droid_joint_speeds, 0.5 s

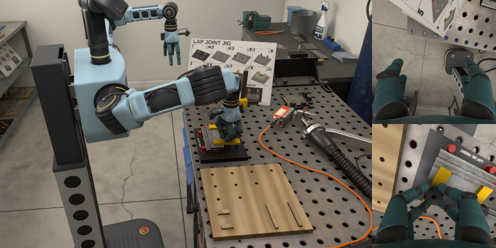R joints 118 29 -126 100 -67 67 135, 471 -116 81, -1 0 -100, -23 97 0, 13, tips 19 -16 129, 19 13 129, -19 15 130, -19 -13 129. L joints 3 105 9 109 -71 96 -69, 387 418 207, 0 0 -100, 0 -100 0, 112, tips 19 66 131, 19 -66 131, -19 -66 131, -19 66 131. Torso joints 670. Base. Camera 46 -1071 777, 22 82 -53, 96 -27 -1

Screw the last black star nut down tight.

[0.01, 0.00, -0.01, 0.01, 0.01, -0.02, 0.14, 1.00, 0.000, 0.000, 0.000, 0.000, 0.000, 0.000, 0.000, 0.000, 0.000, 0.000, 0.000, 0.000, 0.01, -0.01, 0.00, 0.00, 0.00, 0.00, 0.00, 0.00, 0.000, 0.000, 0.000, 0.000, 0.000, 0.000, 0.000, 0.000, 0.000, 0.000, 0.000, 0.000, 0.000, 0.000, 0.000, 0.000]
